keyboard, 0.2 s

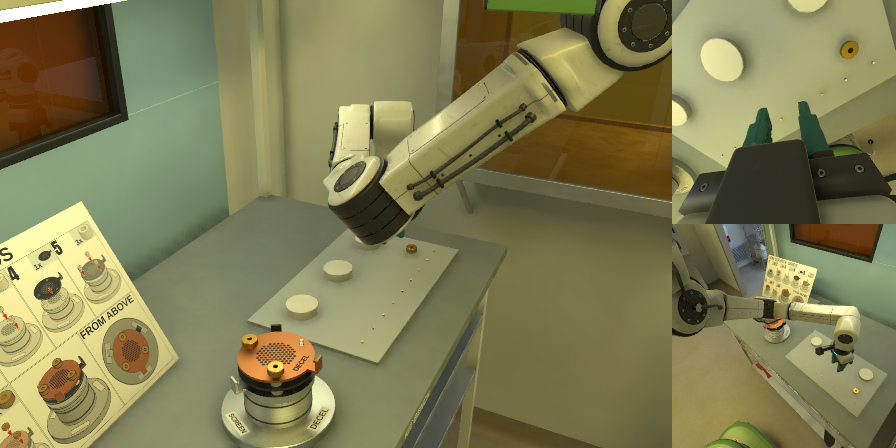R 104 583 1112, 0 100 -1, 80 0 59, 35. Base. Camera 688, 0 45 89, 100 0 0

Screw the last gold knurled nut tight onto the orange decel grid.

> d18 f5 w28 q8
